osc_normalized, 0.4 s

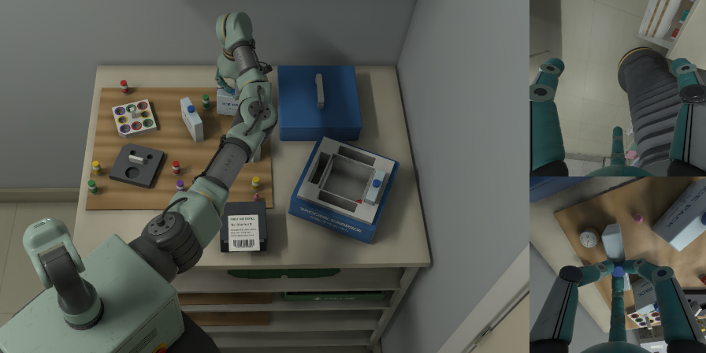R 373 -737 950, 0 0 -100, 5 100 0, 13, tips 0 -14 146, 13 8 146, -12 7 145. L 449 55 1085, 0 0 -100, 0 -100 0, 142, tips 0 82 147, 71 -41 147, -71 -41 147. Base. Camera -449 110 2362, 34 -42 -84, -74 -67 4

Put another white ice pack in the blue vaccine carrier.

[-0.393, -0.081, 0.330, -0.002, 0.003, -0.089, 1.00, 0.000, 0.007, 0.000, -0.006, 0.000, -0.006, 0.007, 0.000, -0.001, 0.000, 0.001, 0.000, 0.000, 0.000, 0.000, -1.00, 0.000, 0.000, 0.000, 0.000, 0.000, 0.000, 0.000, 0.000, 0.000, 0.000, 0.000, 0.000]
